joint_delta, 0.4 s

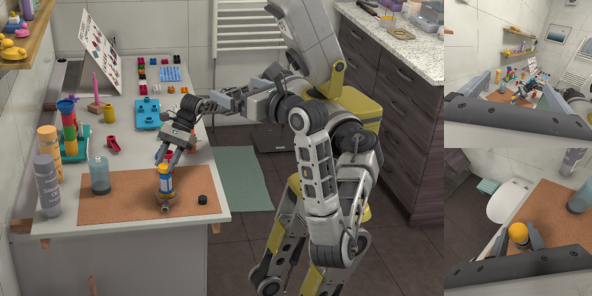R joints 11 55 -12 132 -124 72 11, 429 -218 140, 57 36 -74, 54 -84 0, 38. L joints 66 43 -2 116 -70 74 1, 365 145 544, 31 -95 -7, -95 -31 0, 110. Torso joints 458. Base. Camera 809 1097 1015, -34 -79 -51, -92 39 2

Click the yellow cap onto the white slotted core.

R494502493495498504498490 L500499499499499500499500 B500500500
